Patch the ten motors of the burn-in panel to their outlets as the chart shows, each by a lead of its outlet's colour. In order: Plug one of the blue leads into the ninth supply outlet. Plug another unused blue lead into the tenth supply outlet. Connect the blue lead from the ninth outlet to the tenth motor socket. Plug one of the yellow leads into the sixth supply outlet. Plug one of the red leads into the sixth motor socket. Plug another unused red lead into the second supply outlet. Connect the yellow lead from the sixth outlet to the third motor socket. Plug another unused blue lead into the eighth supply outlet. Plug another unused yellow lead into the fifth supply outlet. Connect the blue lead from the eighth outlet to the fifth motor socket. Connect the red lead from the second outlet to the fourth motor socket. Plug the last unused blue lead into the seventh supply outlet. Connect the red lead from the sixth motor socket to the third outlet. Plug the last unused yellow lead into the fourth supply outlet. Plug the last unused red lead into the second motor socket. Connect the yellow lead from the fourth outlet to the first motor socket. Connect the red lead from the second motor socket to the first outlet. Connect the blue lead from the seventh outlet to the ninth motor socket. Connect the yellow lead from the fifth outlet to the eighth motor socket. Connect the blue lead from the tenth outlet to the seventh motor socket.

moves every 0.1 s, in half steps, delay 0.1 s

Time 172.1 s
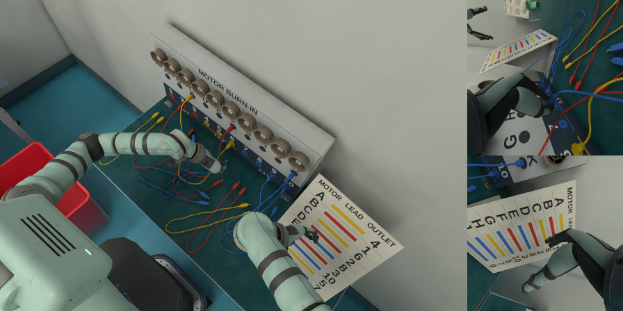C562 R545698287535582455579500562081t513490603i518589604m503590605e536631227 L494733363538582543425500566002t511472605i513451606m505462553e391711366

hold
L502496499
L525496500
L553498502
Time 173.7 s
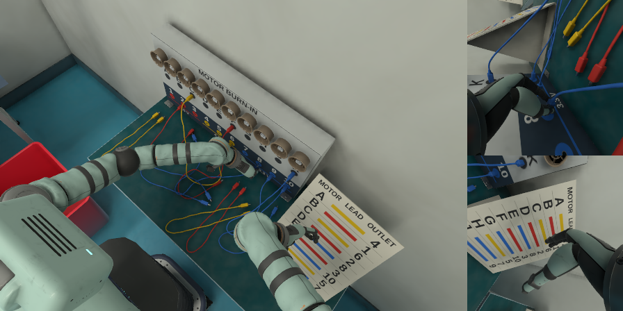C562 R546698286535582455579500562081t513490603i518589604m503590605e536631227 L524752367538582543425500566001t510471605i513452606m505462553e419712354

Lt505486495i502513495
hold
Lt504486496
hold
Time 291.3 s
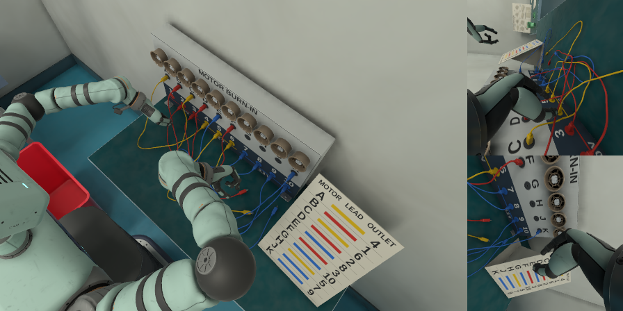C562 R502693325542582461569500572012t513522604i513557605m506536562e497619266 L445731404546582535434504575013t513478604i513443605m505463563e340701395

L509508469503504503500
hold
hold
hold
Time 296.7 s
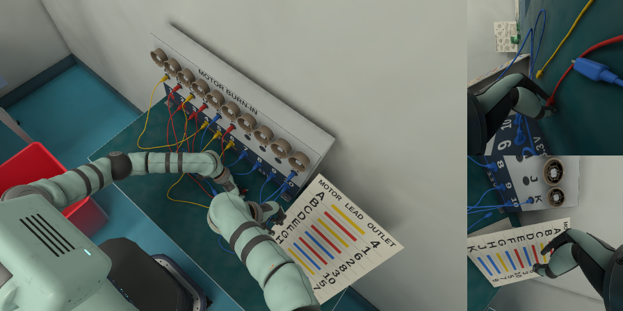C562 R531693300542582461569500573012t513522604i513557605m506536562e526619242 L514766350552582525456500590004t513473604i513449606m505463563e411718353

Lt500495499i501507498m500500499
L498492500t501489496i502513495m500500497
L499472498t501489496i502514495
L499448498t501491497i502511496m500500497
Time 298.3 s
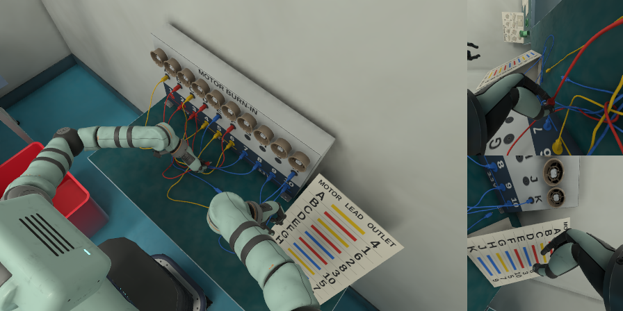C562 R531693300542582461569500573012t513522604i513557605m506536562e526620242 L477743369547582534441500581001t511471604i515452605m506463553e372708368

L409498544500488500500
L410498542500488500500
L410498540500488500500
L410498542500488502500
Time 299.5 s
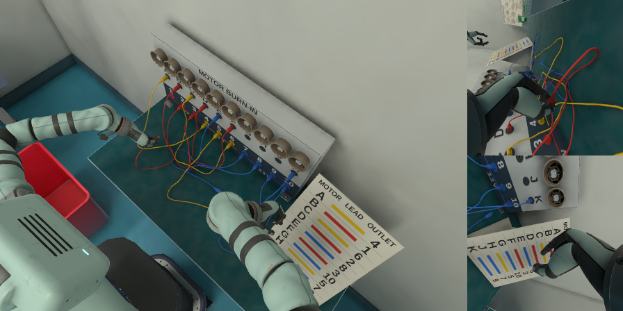C562 R531693301542582461569500573012t513522604i513557605m506536562e526620242 L431743392539581543425500566002t514471604i516452606m506462553e334692359

Lt502490497i500509497
hold
L501496496
L501496494
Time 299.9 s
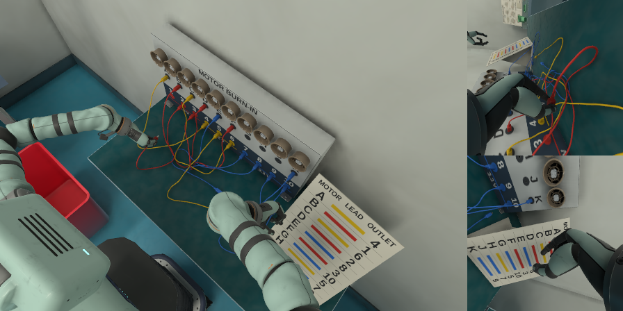C562 R531693301542582461569500573012t513522604i513557605m506536562e526620242 L431743392539582543425500566003t515472604i513451606m506462552e334692359

hold
hold
Lt500491497
hold
B500504500
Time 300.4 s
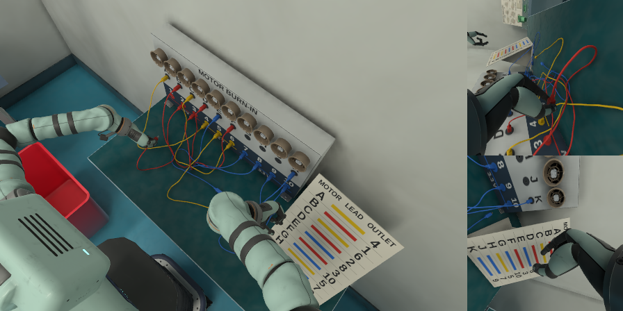C562 R531693301542582461569500573012t513522604i513557605m506536562e526620242 L431743392538582543425500566003t515472604i513451606m506462552e334692359

B500515500
Lt499491497i502510496 B499529500
B499542500
B499552500
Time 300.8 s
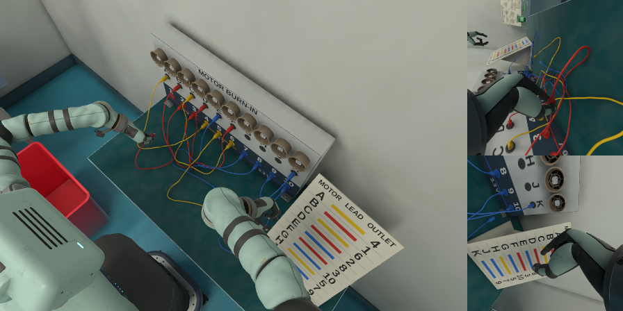C562 R526694305541582461569500573012t513522604i513557605m506536562e520620246 L426743396538582544425499566003t515472604i513451605m506462552e329692363

B498555500
B498553499
B499546499
B500534500
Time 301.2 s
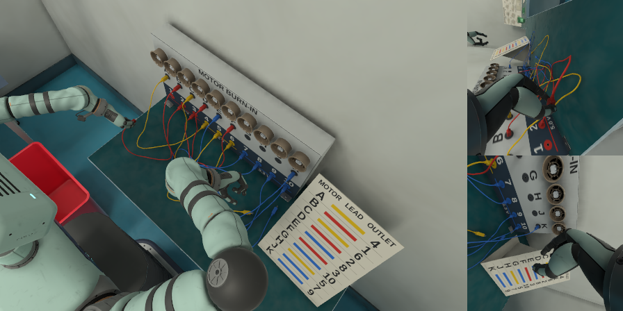C562 R505693322542582461569499573012t513522604i513557605m506536562e503620261 L406744413539582543425501567003t514472604i514451605m506462552e311692378

B500518500
hold
hold
hold
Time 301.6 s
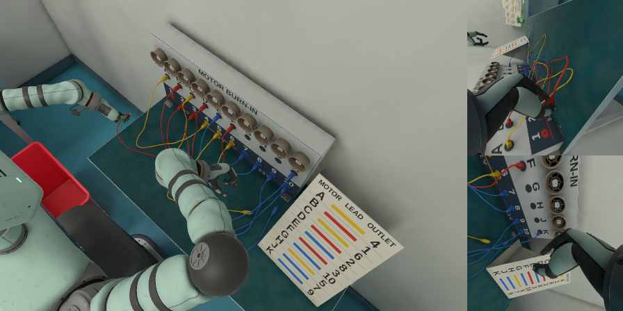C562 R501693326542582461569500573012t513522604i513557605m506536562e496620266 L402743417539582543425500567003t514472604i514451605m506462552e304692384

hold
hold
hold
hold
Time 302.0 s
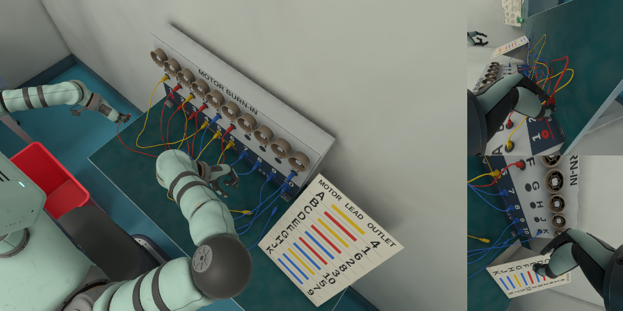C562 R501693326542582461569500572012t513522604i513557605m506536562e496620267 L401743417539582543425500567003t514472604i514451605m506462552e304692384

hold
hold
hold
Lt499490497
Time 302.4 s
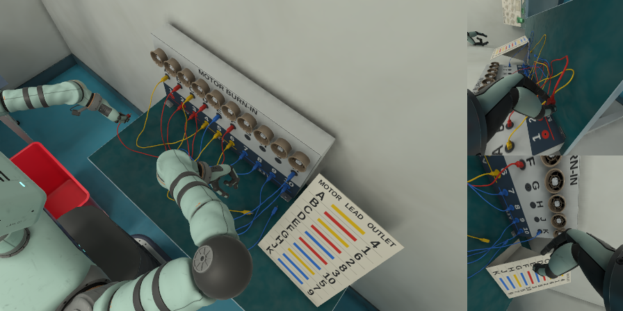C562 R501693325542582461569500572012t513522604i513557605m506536562e496620267 L402743417539582543425500567003t514472604i514451605m506462552e304692384

L508498508
L527496527
L544496547
L557496563t500489496i501511496
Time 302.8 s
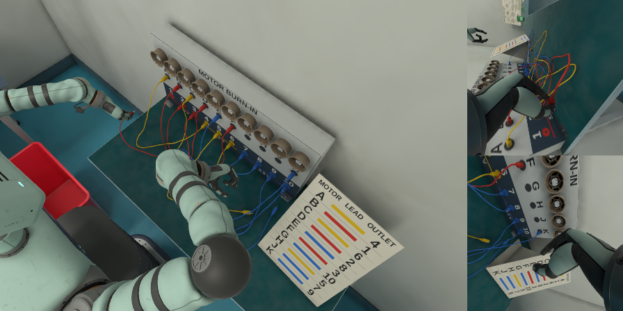C562 R501693325542582461569499572012t513522604i513557605m506536562e496620267 L406743421539582543425500567003t513472604i514451605m506462552e308694386

L563496570t501487495i502513495
L567496573t502484494i503515494
L561506566t502483494i503517493
L550524551t502481493i503519492
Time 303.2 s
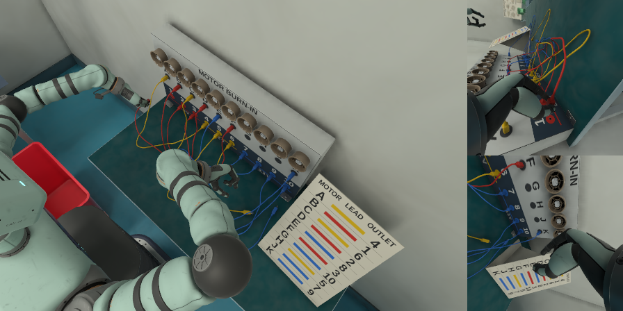C562 R501693326542582461569500573012t513522604i513557605m506536562e496620267 L420744437539582542426501567002t513471604i514451605m506462552e326701393

L546532531502498500500t502479491i503521490
L548526515
L546518507i504522490
L542512504
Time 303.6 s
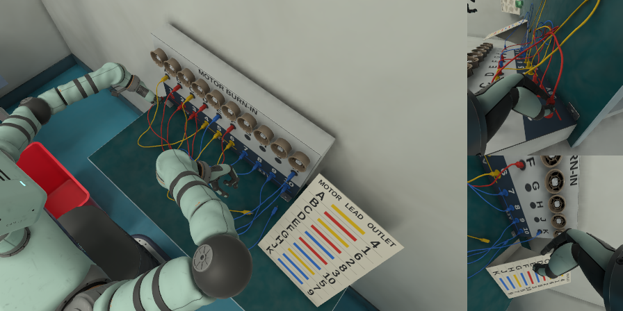C562 R501693325542582461569500573012t513522604i513557605m506536562e496619267 L431750444539582542426501567001t512471604i514451605m506462552e342705395

L531506501
hold
Lt502486495i502517493
L499496498t502491498i501511496
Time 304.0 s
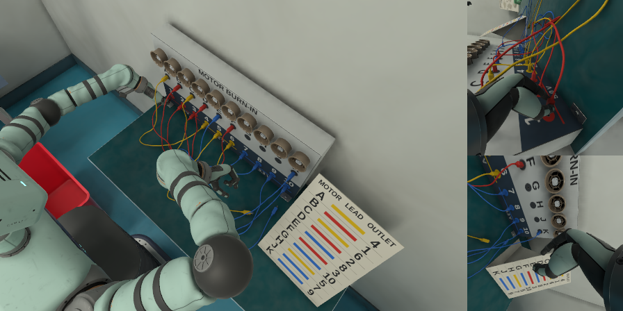C562 R501693325542582461569500573012t513522604i513557605m506536562e496619267 L436752445538582543425500567001t512470603i514451606m506462552e350706395

hold
hold
L500496500500498502500
L500498502500496502500
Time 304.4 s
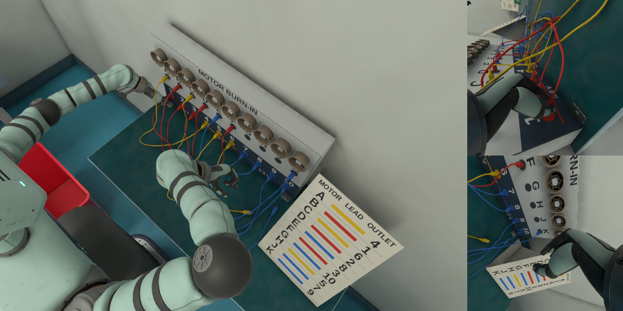C562 R501693325542582461569500572012t513522604i513557605m506536562e496619267 L436752445538582543425500566003t512472604i513451605m506462552e350706395

L500498500500494500500
L500498500500494500500
hold
L502496500
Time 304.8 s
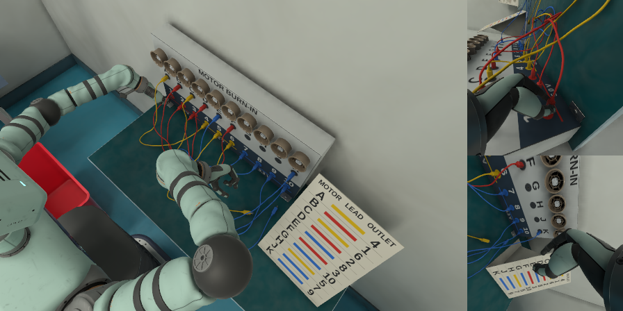C562 R501693325542582461569500573012t513522604i513557605m506536562e496619267 L436752446536582544423500563003t512472604i513451605m506462552e350706395

L504496501
L504496501
L503496503
L503496503
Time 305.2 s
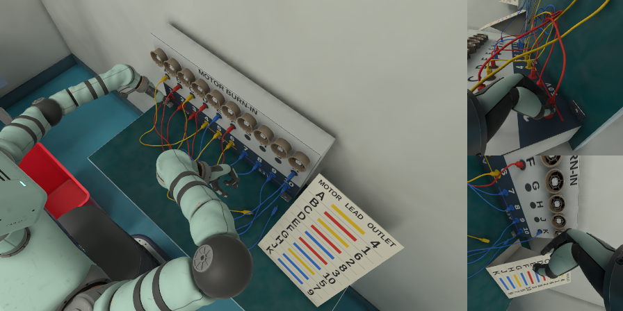C562 R501693325542582461569500573012t513522604i513557605m506536562e496619267 L437753446536582544423500563003t512472604i513451605m506462552e351706395

Lt501488496i502512496
L502496500t500486495i502514495
Lt501483494i503516494
Lt501482493i503518492
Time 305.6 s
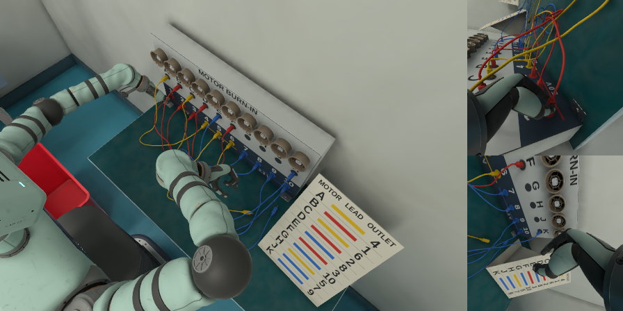C562 R501693325542582461569500573012t513522604i513557605m506536562e496620267 L437752447536582544423500563002t513471604i513451606m506462552e352706395

Lt502477490i504523489
L502498500t502473486i502527485
L503498503t503472486i503527485
L505496505
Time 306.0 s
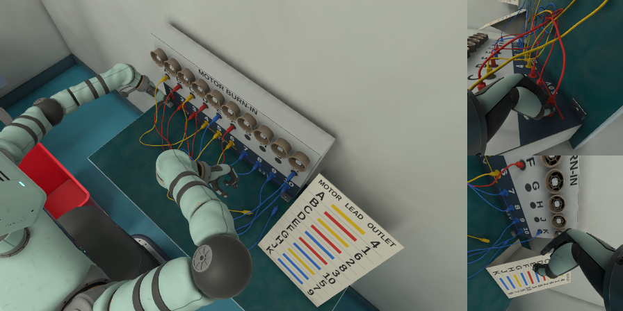C562 R501693325542582461569499573012t513522604i513557605m506536562e496620267 L437752447536582544423500563001t512471604i514452605m506462552e352706395

L504498507t504473487
L505498505
hold
hold
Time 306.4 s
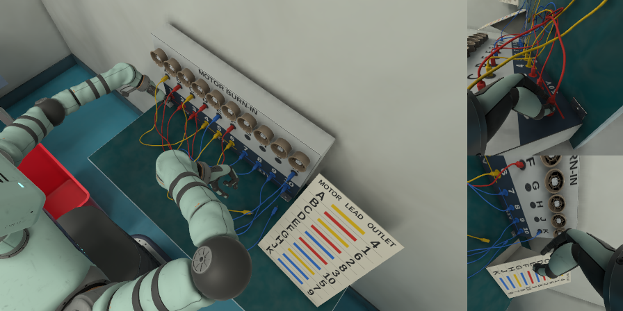C562 R501693325542582461569499572012t513522604i513557605m506536562e496620267 L438752447536582544423500564001t513471604i514452605m506462552e354706395

hold
L505496505
L508496508
L510496509
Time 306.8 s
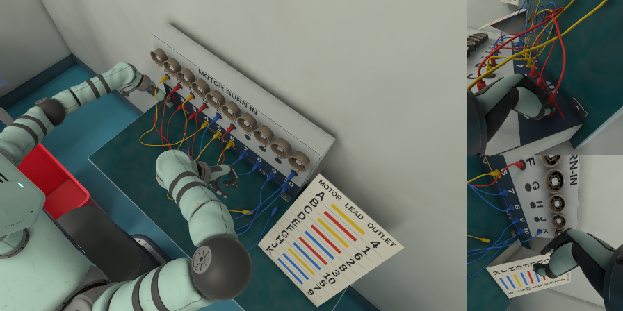C562 R501693325542582461569499573012t513522604i513557605m506536562e496620267 L438752448536582544423500564001t513471604i514452605m506462552e354706395

L510498511
L508498508
L506498508
hold
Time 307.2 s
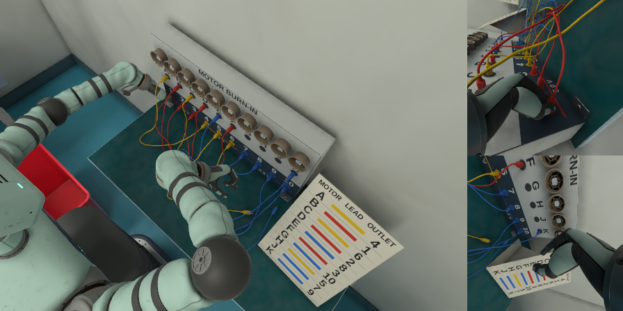C562 R501693325542582461569499573012t513522604i513557605m506536562e496620267 L439752448536582544423500564001t514471604i514452605m506462552e356705395

L500498500
L494498492
L496498493
hold
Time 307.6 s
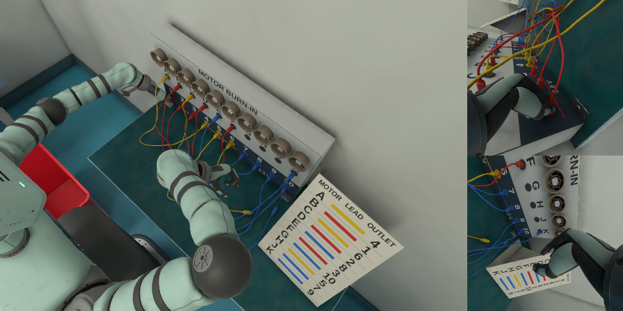C562 R502694326542582461569500572012t513522604i513557605m506536562e496620267 L438752448536582544423500563001t512471604i514452605m506462552e355706395

hold
Lt505476489i505525487
Lt503484494i503517493
Lt501494498i501506498
Lt499500500i500499500
Lt500501500i500499500
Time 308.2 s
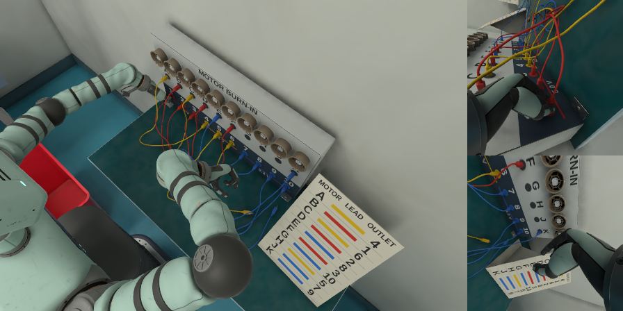C562 R501693325542582461569500573012t513522604i513557605m506536562e496619267 L438752448536582544423500563002t512472604i513451605m506462552e354706395

Lt500501500i500499500
Lt501502500i500498500
Lt501505500i500495500m500500501
Lt501508500i500491499m500503503
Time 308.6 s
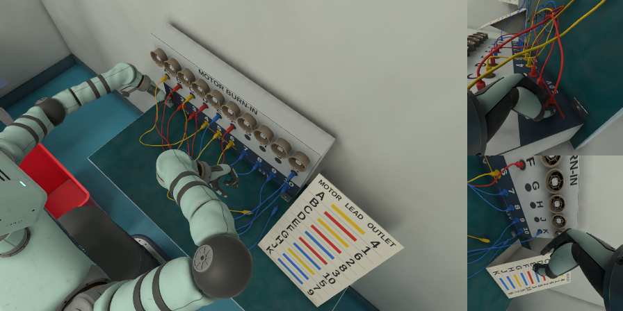C562 R501693325542582461569500573012t513522604i513557605m506536562e496619267 L438752448536582544423500563006t512474604i513448606m506462552e354706395

Lt501506500m500503505
Li500496500m500500505
Lm500500505
Lm500499505
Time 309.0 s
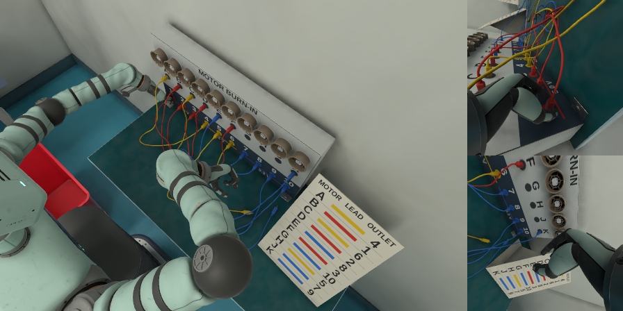C562 R501693325542582461569500573012t513522604i513557605m506536562e496619267 L438752448536582544423500563016t513480604i513440605m506464558e354706395

L497492495
L490478489
L477466486
L454468495e453484505
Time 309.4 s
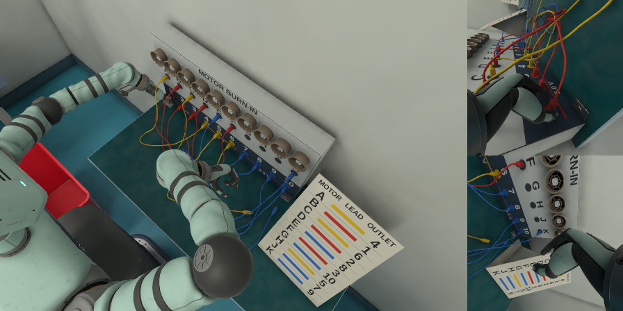C562 R501693325542582461569500573012t513522604i513557605m506536562e496619267 L437750446536582544423500563016t513481604i513441605m506463562e351705395

L436476501498502500500e448484504
L440486476498508500500
L455494440500514500500
L468500416500520500500
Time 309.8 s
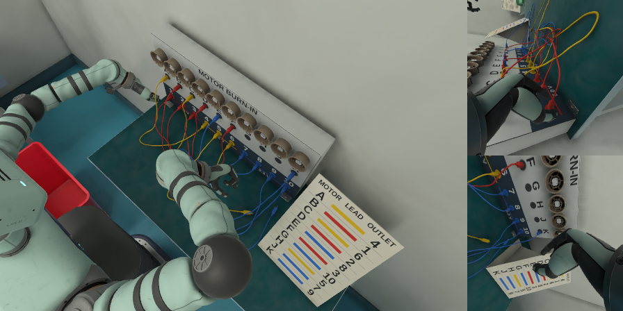C562 R501693326542582461569500573012t513522604i513557605m506536562e496620267 L425746443537582543425500566016t513481604i513441605m506463562e338703395

L480502403500522500500
L485502398498522500500
L485504398498522500500
L485506398498524500500
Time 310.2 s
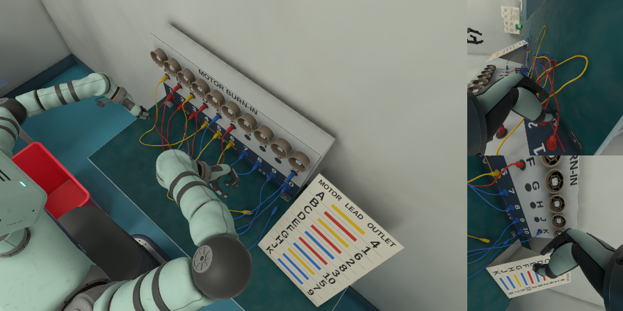C562 R501693325542582461569500572012t513522604i513557605m506536562e496620267 L420747422544582537436499577016t513481604i513441605m506463562e325703391

L485504398498524500500
L487504398498522500500
L488504403500522500500
L490502422500518500500e485496492
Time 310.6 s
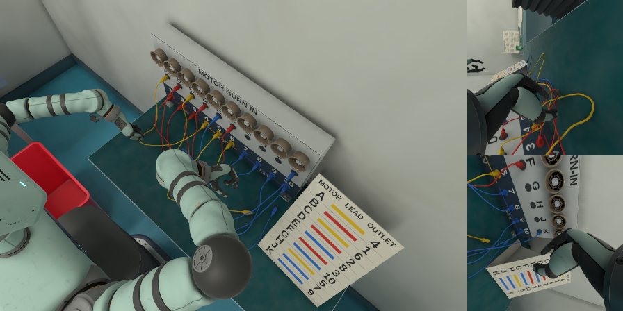C562 R501693325542582461569500572012t513522604i513557605m506536562e496620267 L417748400549582529449500586016t513481604i513441605m506463562e317703388

L492502445498512500500
L495500470498508500500
L499498487
hold
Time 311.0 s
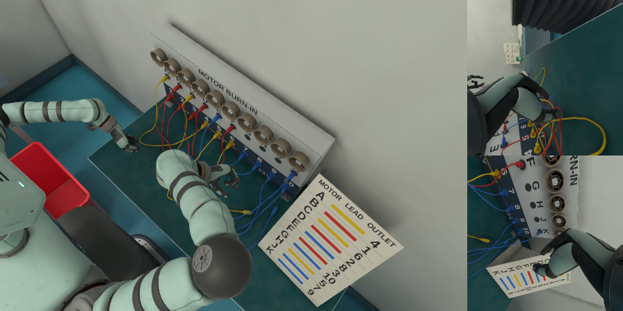C562 R501693325542582461569500572012t513522604i513557605m506536562e496620267 L415749390552582525456500590016t513481604i513441605m506463562e314703386

hold
hold
hold
B500497500
B500487500
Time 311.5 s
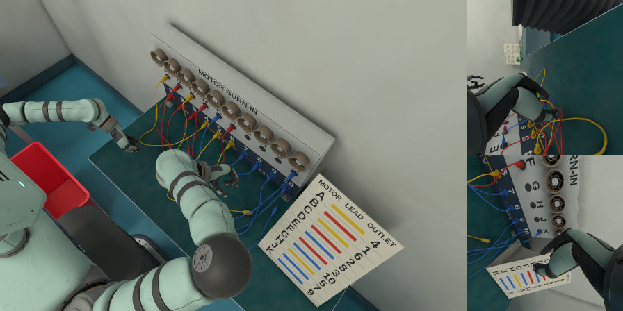C562 R501693325542582461569500572012t513522604i513557605m506536562e496620267 L415749390552582525457500590016t513481604i513441605m506463562e314703386

B501473501
B502460501
B502450501
B502444501
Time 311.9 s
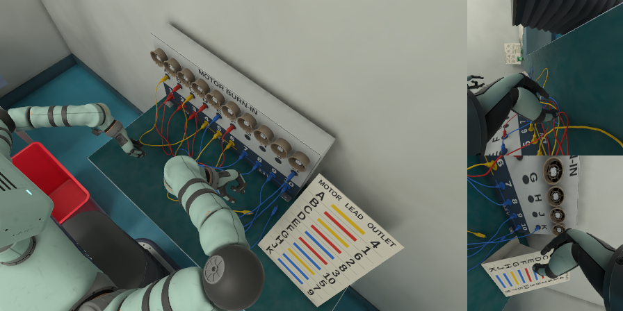C562 R508693319542582461569499573012t513522604i513557605m506536562e505620259 L423749383552582525456501590016t513481604i513441605m506463562e323703379

B502441501
B502442501
B502448501
B501457501
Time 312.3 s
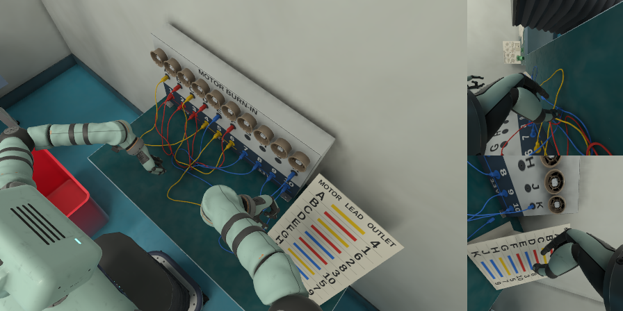C562 R529694303542582461569500573012t513522604i513557605m506536562e524620244 L443749367551582525456500590016t513481604i513441605m506463562e342703363

B501468501
B501482501
hold
hold
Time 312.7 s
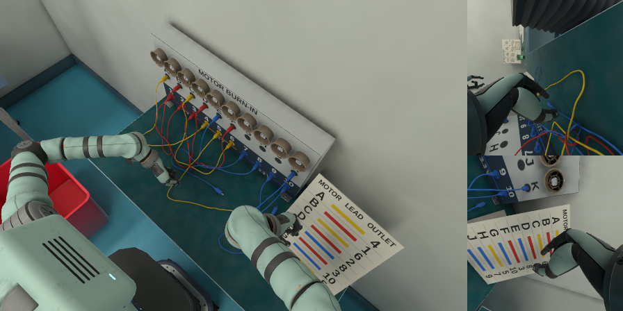C562 R541694293542582462568500573012t513522604i513557605m506536562e535619236 L454749357551582526456499590016t513481604i513441605m506463562e352703353

hold
hold
hold
L531498491500508500500
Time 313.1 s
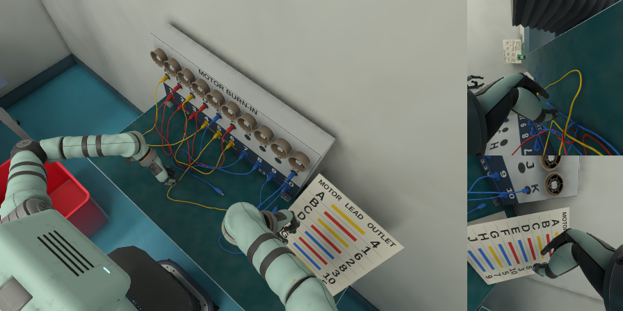C562 R539693295542582461568499573012t513522604i513557605m506536562e535619236 L453749358552582525456500590016t513481604i513441605m506463562e352703353

L556502489500518500500
L577506487500526500500
L593508487502530500500
L601506483502532500500
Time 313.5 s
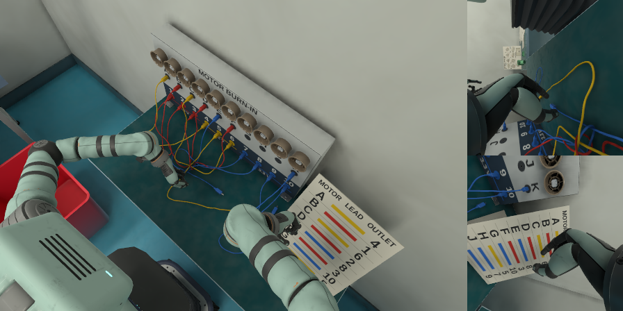C562 R540693294542582461568500573012t513522604i513557605m506536562e535620236 L464750356554582518467501594016t513481604i513441605m506463562e364708357

L599506480500532500500
L590516482500528500500
L577526485502524500500
L543536492502514499500
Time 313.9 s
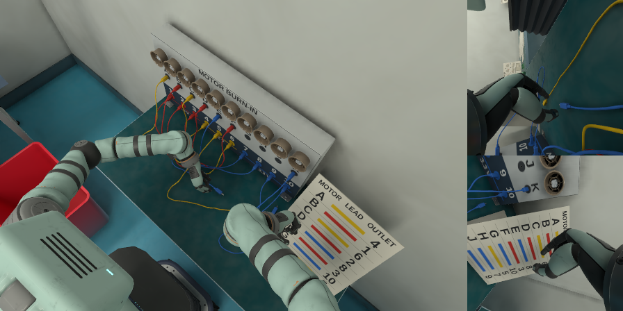C562 R540693294542582461568500573012t513522604i513557605m506536562e535619236 L486754352557582505491501600016t513481604i513441605m506463562e391712359

L511542496
L496526499
L496506499
hold
